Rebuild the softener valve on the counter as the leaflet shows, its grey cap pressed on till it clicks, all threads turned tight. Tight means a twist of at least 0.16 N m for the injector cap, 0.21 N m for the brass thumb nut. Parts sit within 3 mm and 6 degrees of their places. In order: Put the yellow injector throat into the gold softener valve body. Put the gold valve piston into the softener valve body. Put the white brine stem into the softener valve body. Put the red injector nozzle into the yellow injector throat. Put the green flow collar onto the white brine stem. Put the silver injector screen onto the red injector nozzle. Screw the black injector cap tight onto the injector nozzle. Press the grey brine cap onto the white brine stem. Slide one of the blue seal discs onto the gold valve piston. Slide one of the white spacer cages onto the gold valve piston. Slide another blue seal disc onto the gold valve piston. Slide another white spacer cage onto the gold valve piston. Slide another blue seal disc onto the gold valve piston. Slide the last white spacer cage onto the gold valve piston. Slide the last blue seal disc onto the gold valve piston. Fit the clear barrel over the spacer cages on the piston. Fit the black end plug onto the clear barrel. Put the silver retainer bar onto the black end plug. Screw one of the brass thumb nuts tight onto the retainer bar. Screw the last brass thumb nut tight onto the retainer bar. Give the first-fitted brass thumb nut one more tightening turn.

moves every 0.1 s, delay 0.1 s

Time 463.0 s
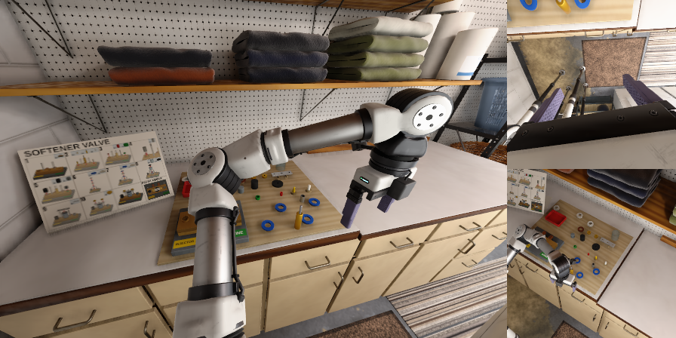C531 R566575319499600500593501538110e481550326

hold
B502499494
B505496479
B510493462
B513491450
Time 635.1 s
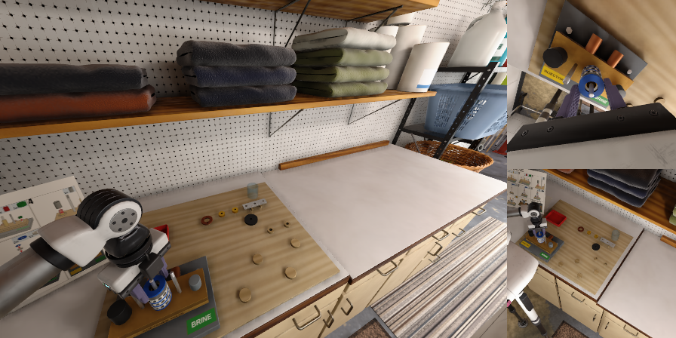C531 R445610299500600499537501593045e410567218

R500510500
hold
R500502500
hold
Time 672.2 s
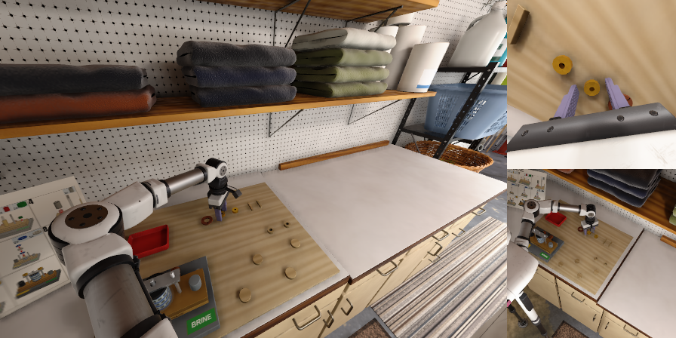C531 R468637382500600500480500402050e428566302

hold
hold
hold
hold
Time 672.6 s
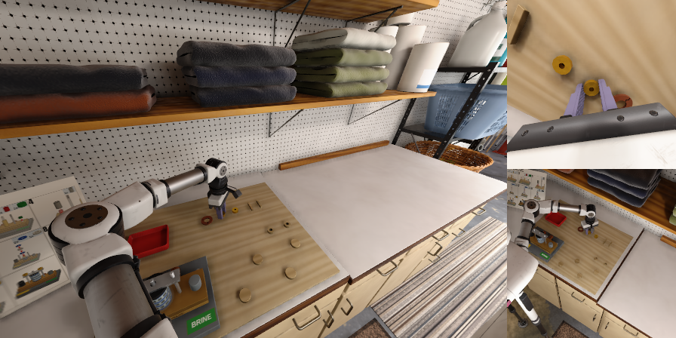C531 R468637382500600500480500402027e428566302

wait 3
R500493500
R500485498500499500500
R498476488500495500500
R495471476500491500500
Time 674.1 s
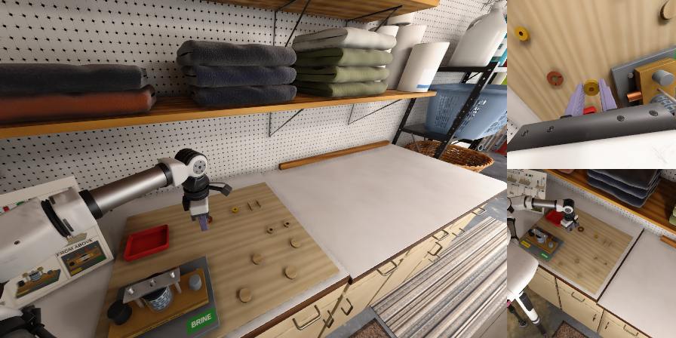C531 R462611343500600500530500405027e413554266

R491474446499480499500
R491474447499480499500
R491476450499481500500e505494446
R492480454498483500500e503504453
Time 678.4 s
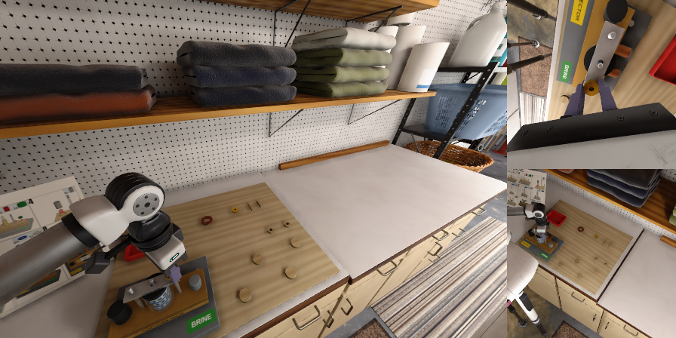C531 R454605303500600499431501572026e408563227

R500501500500553500500e500501501
R500501500500554500500e501497498
R500501500500553500500e500499499
R500501500500553500500e500501501
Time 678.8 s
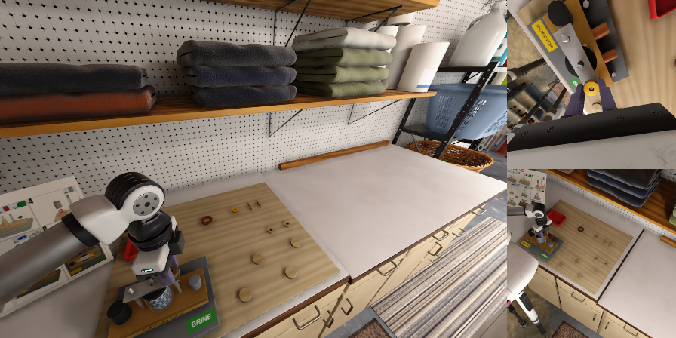C531 R454605303500600499493501600026e409563227

R500501500500553500500e500501500
R500501500500553500500e499504502
R500501500500553500500e500500500
R500501500500553500500e501496498
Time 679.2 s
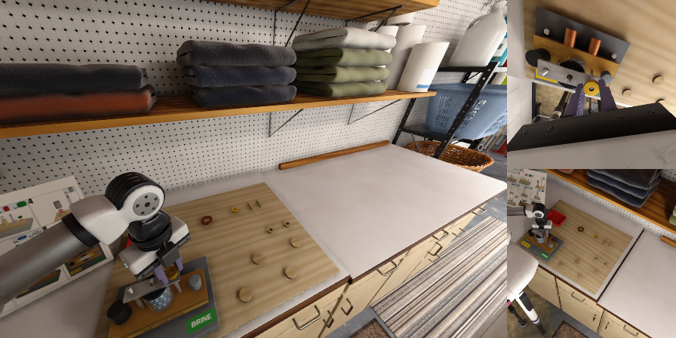C531 R454605303500600499566501575026e408564228

R500501500500553500500e499502500
R500501500500554500500
R500501500500554500500e492527511
R500501500500549499500
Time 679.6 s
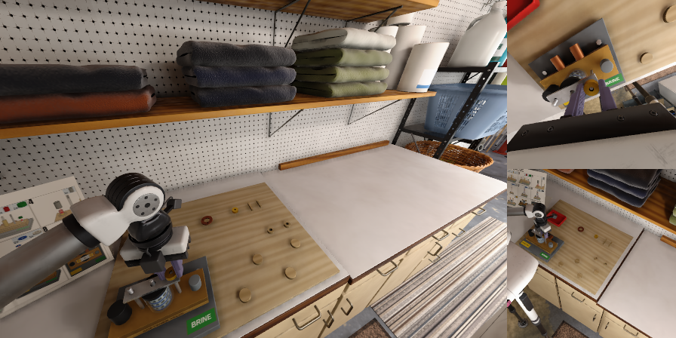C531 R454605303500600499600500505026e407566229

R500501500500531500500
hold
hold
hold
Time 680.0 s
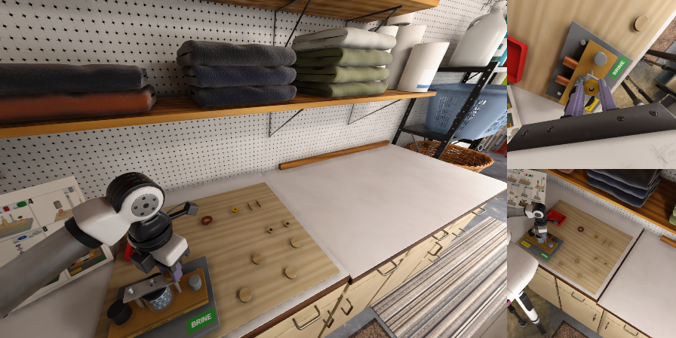C531 R454605303500600499591500458026e406573232

R500501500500500500510
hold
hold
hold
R500500500500487500500
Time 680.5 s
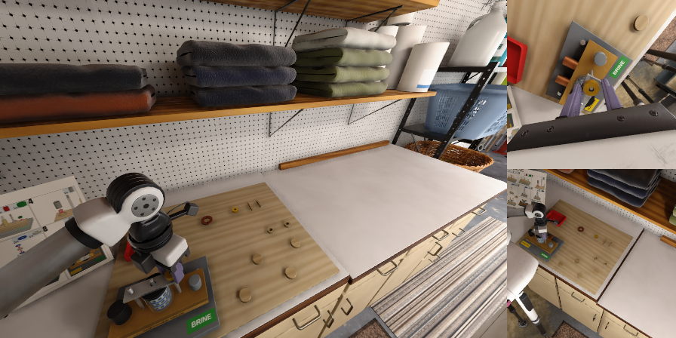C531 R454605303500600499591500458036e406573232

R500500500500465500500e505479490
R500500499500449500500
R500499499500444500500
R500500500500444500500e512467487
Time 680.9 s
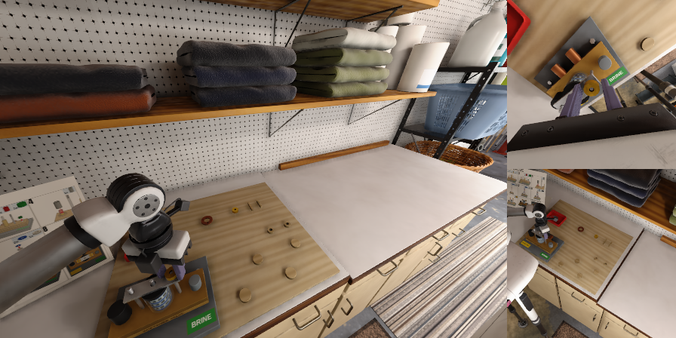C531 R454606303500600499600500502036e407566229

R499500501500444500500
R500499500500444500500e510477491
R500499500500444500500e506487496
R500500500500444500500e501497498
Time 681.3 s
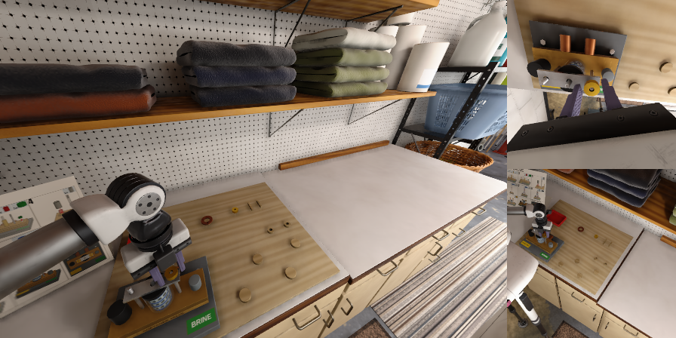C531 R454605303499600499565501576036e412554224

R500500500500444500500e498503499
R500500500500444500500e500500498
R500500500500444500500e501498498
R500500500500444500500e499502499
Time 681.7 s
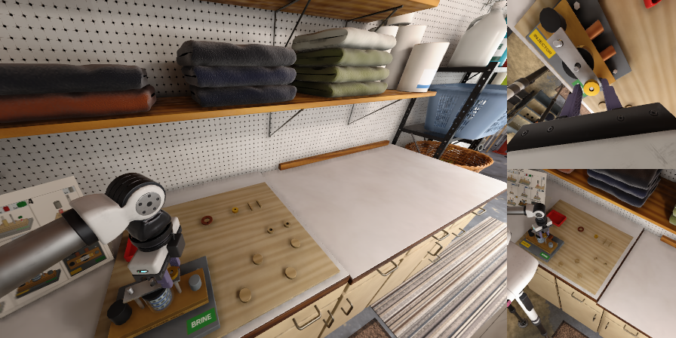C531 R454605303500600498487502599036e413552224

R500500500500444500500e499501498
R500500500500444500500e501498499
R500500500500444501500e500500500
R500500500500444501500e497505502
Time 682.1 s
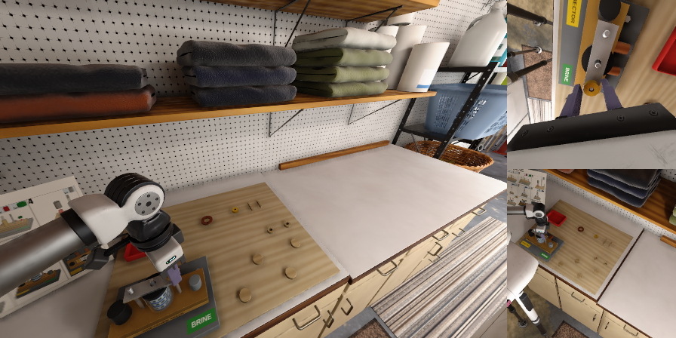C531 R454605303500600498417501556036e413552223

R500500500500444500500e498504501
R500500500500443500500e501498499
R500500500500443500500e500500499
R500500500500444500500e500501501
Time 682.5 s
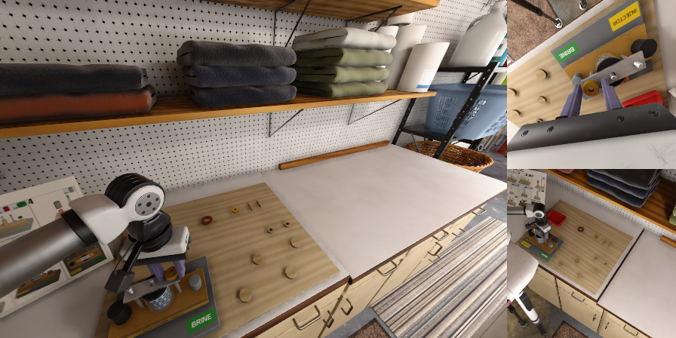C531 R454605303500600498403500476036e413553224

R500500500500444500500e501498499
R500500500500444500500e501499500
R500500500500444500500e500501501
R500500500500444500500e501499500
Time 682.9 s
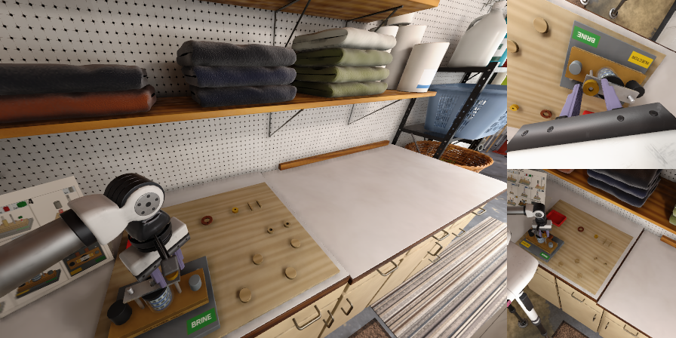C531 R454605303500600499454499411036e413553223

R500500500500444501500e501497500
R500500500500444500500e505491498
R500500500500444500500e505491498
R500500500499456500500
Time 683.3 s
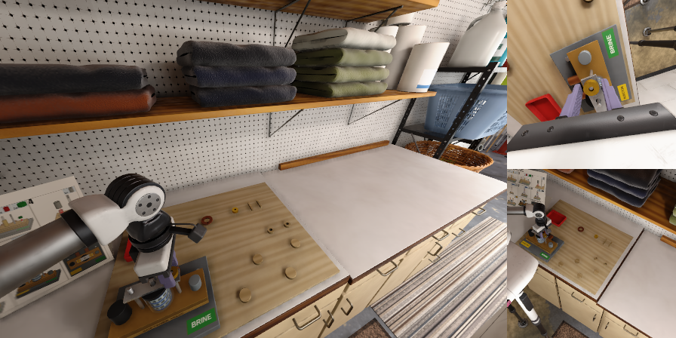C531 R454606303500600499535499406036e414551223

R500500500500479500500
R500500500500494500500e500500499
hold
hold
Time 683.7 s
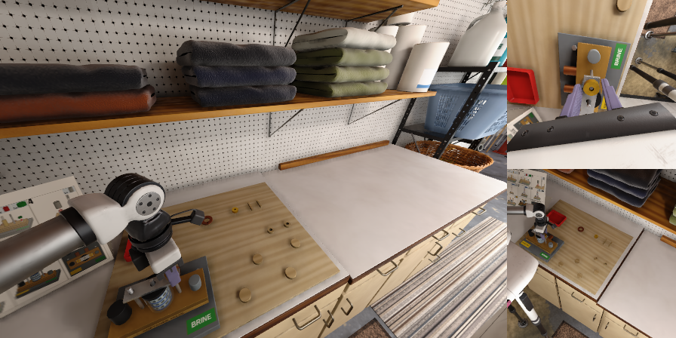C531 R454605303500600499569499428036e415548222

R500500500500501500500
R500500500500501500476
hold
hold
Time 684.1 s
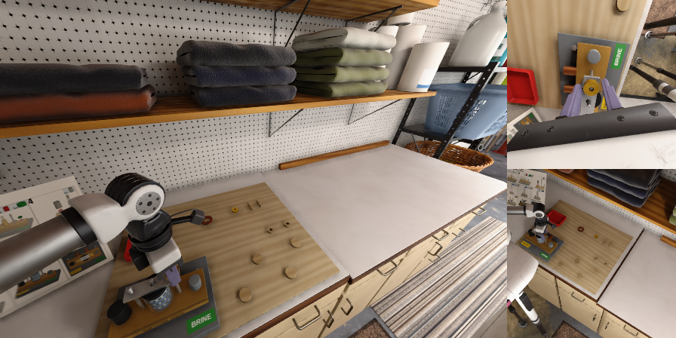C531 R454605303500600499569499427036e415549222

hold
hold
hold
hold
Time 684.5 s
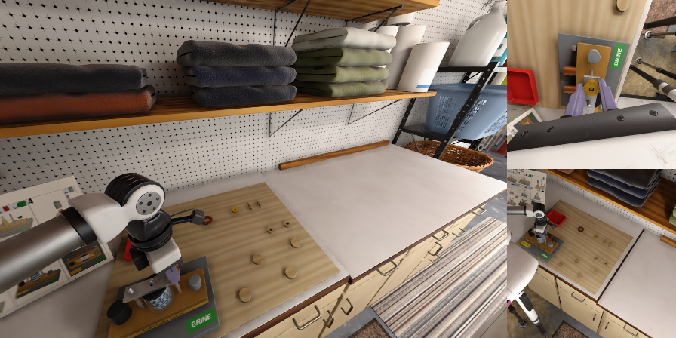C531 R454605303500600499569499427027e415549222

hold
R500500500500511500500
R500500500500532500500
R500500500500547500500
R500500500500552500500e486531511
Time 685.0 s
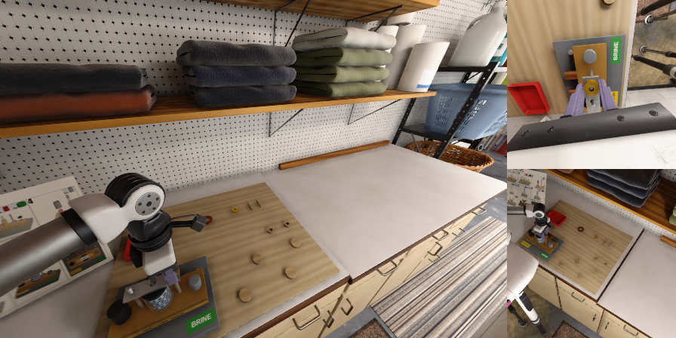C531 R454605303500600499543499410027e413552223

R500501500500552499500
R500501500500552499500e494516505
R500501500500552500500e498504501
R500501500500553500500e499502501
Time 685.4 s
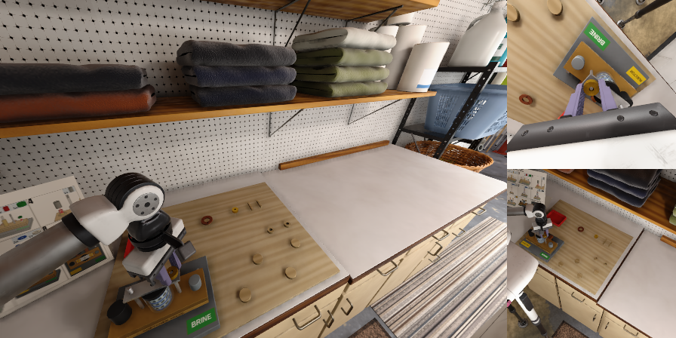C531 R454605303500600499458499409027e408563227

R500501499500553500500e500500499
R500501499500552500500e499503500
R500501499500552500500e500502500
R500501499500553499500e502496497
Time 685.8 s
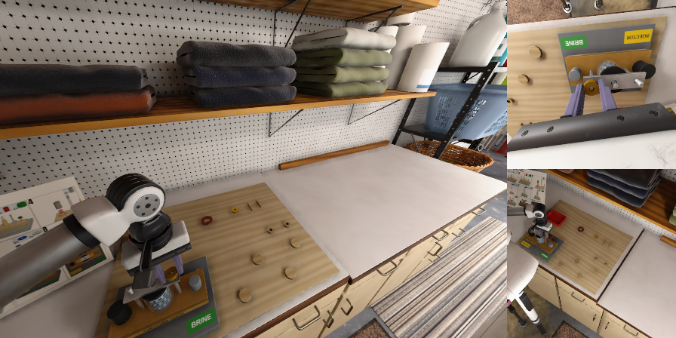C531 R454606303500600499410499457027e408563228

R500501499500552499500e501499498
R500501499500552500500e500500499
R500501499500553500500e500501500
R500501499500552500500e499504501
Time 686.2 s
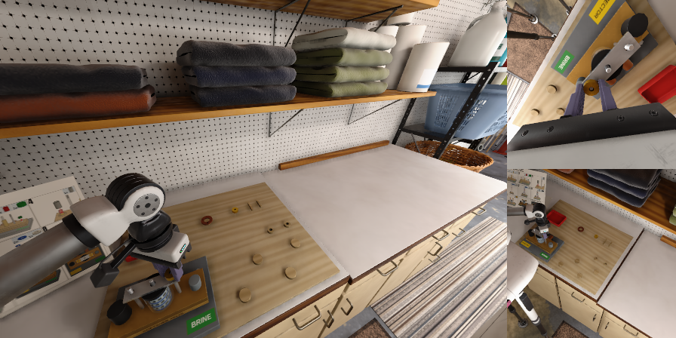C531 R454606303500600499406500533027e409563227

R500501499500552500500e501499500
R500501499500553500500e500502501
R500501499500553500500e500501500
R499501499499552500500e502494498
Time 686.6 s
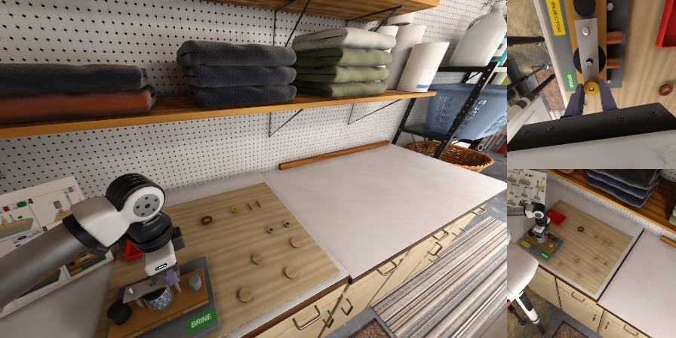C531 R454605303500600499457501590027e408563227

R500501499500552500500e501499500
R500501500500552500500e500500500
R500501500499553500500e499500501
R500501500500552500500e499503501
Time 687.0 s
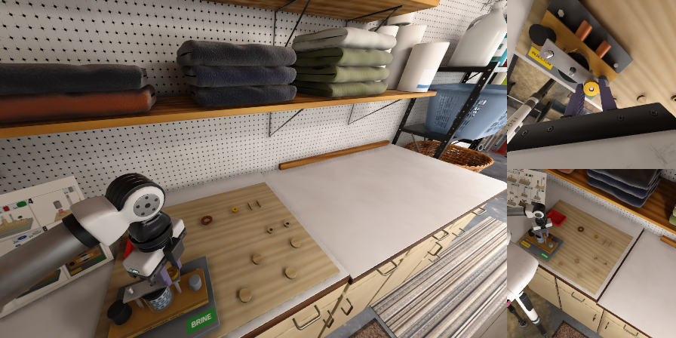C531 R455606303500600499533501594027e409563227

R499501500500552500500e500501500
R500501500500553500500e499502501
R500501500500553500500e500500500
R500501500500552500500e498507504
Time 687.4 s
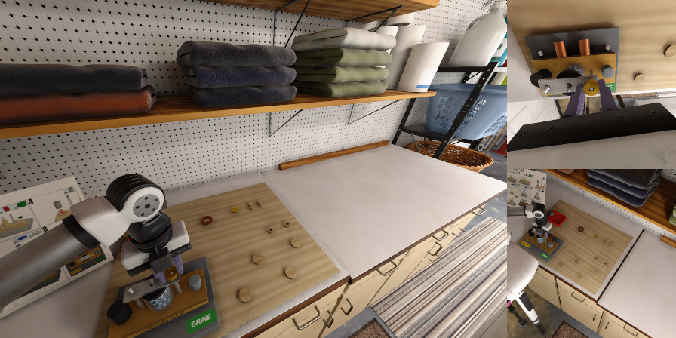C531 R454606303500600499590501543027e408564228

R500501500500552500500
R500501500500552500500
R500501500500541500500
R500501500500520500500
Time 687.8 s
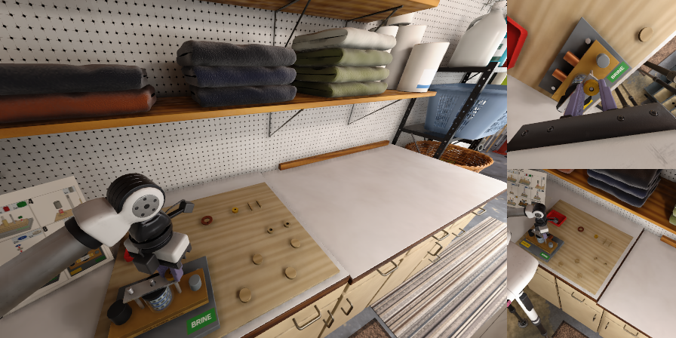C531 R454606303500600499593500464027e406573232

hold
hold
R500501500500500500510
hold
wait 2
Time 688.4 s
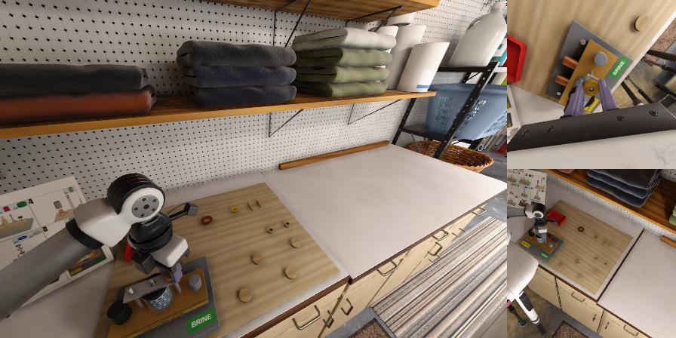C531 R454606303500600499591500459027e405574232

hold
hold
R500500500500496500500
R500500500500476500500e503486493
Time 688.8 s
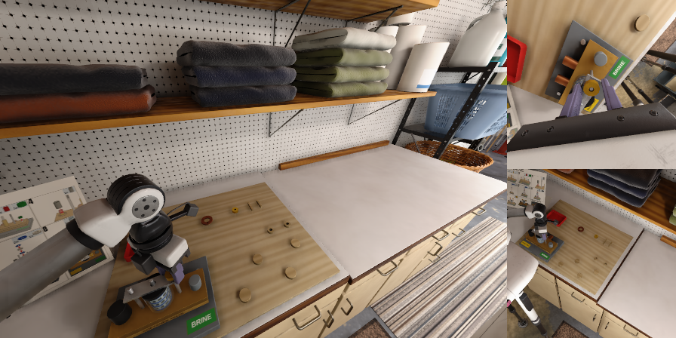C531 R454606303500600499592500460037e405574232

R500500500500456500500
R500499500500446500500e509469487
R500499500500444500500
R500500500500444500500e512467486
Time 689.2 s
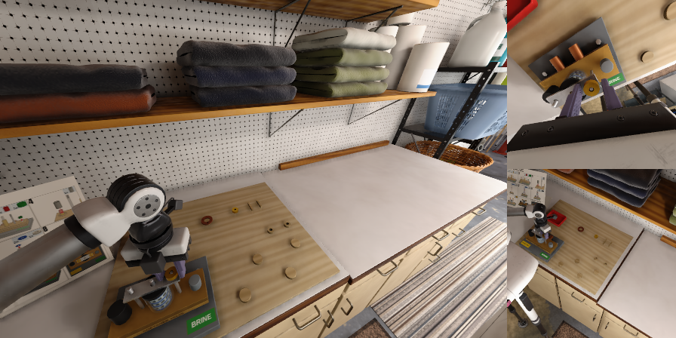C531 R454606303500600499597501523037e408565228

R500500500500444500500
R500500499500444500500e509480492
R500499500500444500500e504492496
R500500500500444500500e502496498
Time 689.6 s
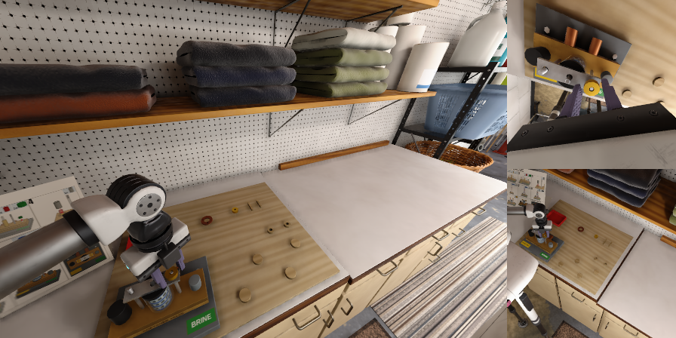C531 R454606303500600498547502588037e412553224

R500500500500444500500e499502500
R500500500500444500500e499502500
R500500501500444500500e501498499
R500500500500444500500e500500499
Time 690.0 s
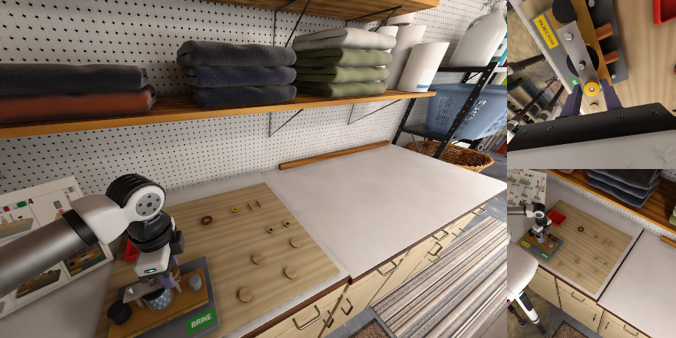C531 R454606303500600498466502594037e413553224

R500500500500444501500e496507501
R500500500500444501500e497505501
R500500500500444500500e501498499
R500500500500444500500e501499499
